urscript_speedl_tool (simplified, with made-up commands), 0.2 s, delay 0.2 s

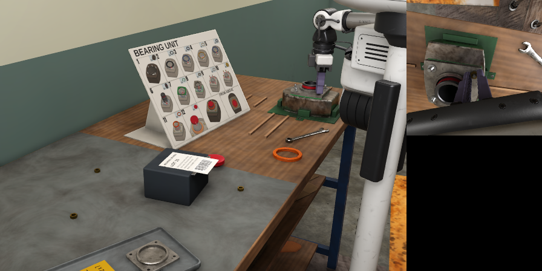R 382 416 1425, 0 100 0, -12 0 -99, 13. Base. Camera 1360, 0 38 93, 100 0 0

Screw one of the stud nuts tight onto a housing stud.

speedl(in_tool([0.000, 0.002, -0.016, 0.00, 0.00, 0.00]), a=5)
rq_move(212)
set_base([0.000, 0.000, 0.00])
